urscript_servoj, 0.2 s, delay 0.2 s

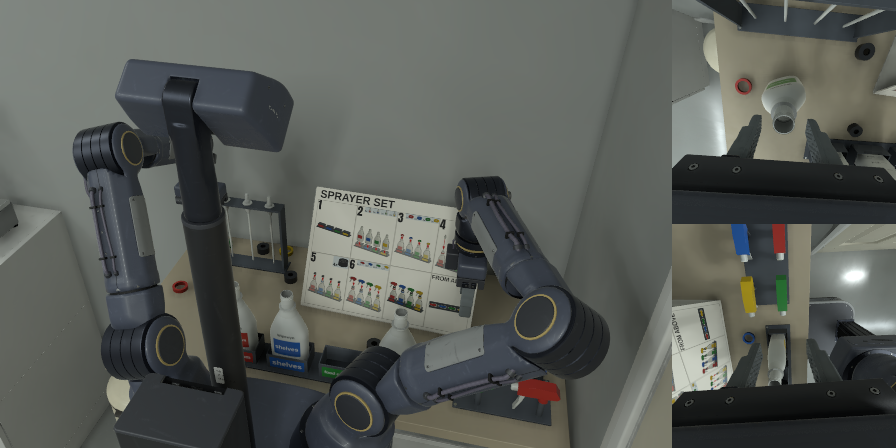R joints -68 -26 -54 113 -40 90 107, 299 -329 1136, 0 0 -100, -100 -4 0, 52. L joints -3 28 -10 85 -17 67 0, 504 291 1057, 0 0 -100, 0 -100 0, 52. Torso joints 572. Base. Camera -577 -304 1891, 80 20 -57, 24 -97 -1
servoj([-1.1805, -0.4569, -0.9500, 1.9758, -0.7022, 1.5676, 1.8761]) # right
rq_move(134) # right
servoj([-0.0524, 0.4873, -0.1752, 1.4818, -0.2881, 1.1618, 0.0086]) # left
rq_move(134) # left
set_torso([0.572])
set_base([0.000, 0.000, 0.0000])

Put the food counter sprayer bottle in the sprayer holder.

servoj([-0.0415, 0.5114, -0.1799, 1.5174, -0.2940, 1.0928, 0.0146]) # left
set_base([0.000, 0.000, 0.0001])
